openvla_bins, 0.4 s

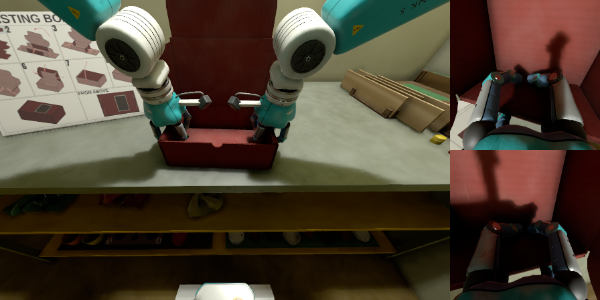R 105 -36 395, -2 54 84, 72 -58 38, 16, tips 0 -15 120, 14 0 120, 0 14 120, -14 0 120. L -127 -40 398, 1 53 85, 72 59 -38, 13, tips 0 15 120, 15 0 120, 0 -11 119, -13 0 120. Base. Head 0 43. Camera 268, 0 -73 -68

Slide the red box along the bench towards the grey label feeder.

128 127 128 128 128 128 76 128 121 130 136 128 130 128 138 130 117 128 130 128 128 128 128 128 128 0 128 128 128 128 128 128 128 128 128 128 128 128 128 128 128 128 128
